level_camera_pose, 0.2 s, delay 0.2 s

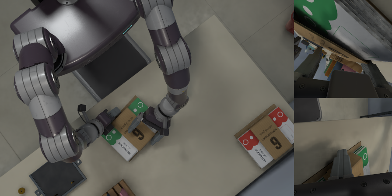R -118 1340 94, 50 71 49, 52 -70 49, 0. L -15 1316 2, -55 60 -57, 83 34 -45, 94. Base. Camera 1362, 0 99 11, 100 0 0
R471835273550571549552430549000 L496829251445560443583534455094 B500500500

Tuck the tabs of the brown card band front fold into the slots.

R471835273551571548552430549000 L496830252445560442582526449094
